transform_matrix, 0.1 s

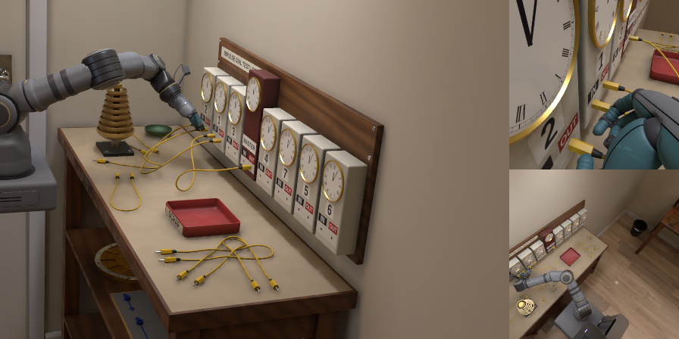R 609 91 117, 63 11 -77, 1 -99 -14, 14, tips 14 20 90, 14 57 91, 5 36 61. Base. Camera -142 -1950 760, 39 86 -33, 92 -38 9
matrix: 0.776 0.011 0.630 0.609 -0.078 -0.990 0.114 0.091 0.625 -0.138 -0.768 0.117; gripper: 0.014; thumb: 0.014 0.020 0.090; index: 0.014 0.057 0.091; middle: 0.005 0.036 0.061
base: 0.000 0.000 0.000

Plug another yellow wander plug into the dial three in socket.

matrix: 0.707 0.305 0.639 0.592 0.182 -0.950 0.252 0.093 0.684 -0.062 -0.727 0.140; gripper: 0.013; thumb: 0.014 0.021 0.090; index: 0.014 0.058 0.091; middle: 0.005 0.036 0.063
